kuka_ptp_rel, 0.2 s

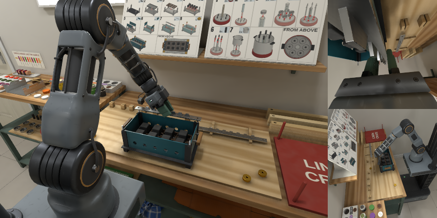R joints -6 26 111 -44 56 -56, 486 -68 154, 1 -58 -81, 100 1 0, 24. Torso joints 534. Base. Camera -120 -298 560, 79 32 -52, 36 -93 -3

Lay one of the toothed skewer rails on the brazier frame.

PTP_REL {A1 0.08, A2 0.66, A3 0.10, A4 -0.38, A5 -0.58, A6 0.58}
GRIP(12.4)
